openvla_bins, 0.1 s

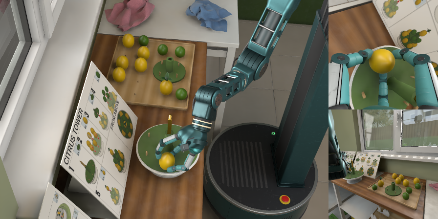R 8 159 1508, -68 61 42, -41 -78 47, 44, tips 0 -32 151, 24 14 151, -27 15 151. Base. Camera 1320, 4 -68 -74

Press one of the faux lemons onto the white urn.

128 128 129 129 132 124 50 128 128 128 128 128 128 128 128 128 128 128 128
